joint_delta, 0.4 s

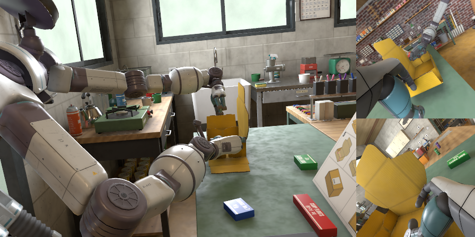R joints 71 40 -64 104 3 -23 136, 785 33 883, 24 93 -26, 96 -26 -5, 19, tips 29 29 133, 29 82 134, 9 54 92. L joints 100 34 -55 33 115 -99 -97, 869 353 915, -3 -30 -95, 10 95 -30, 26, tips 22 -26 154, 22 -90 155, 8 -54 93. Torso joints 420. Base. Camera 388 -1119 1280, 17 96 -23, 98 -20 -9

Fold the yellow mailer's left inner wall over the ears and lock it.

R492495500479508516509502t496500500i497505501m500500500 L474498509522558514512490t500494500i500509500m500500500 T499 B500500500
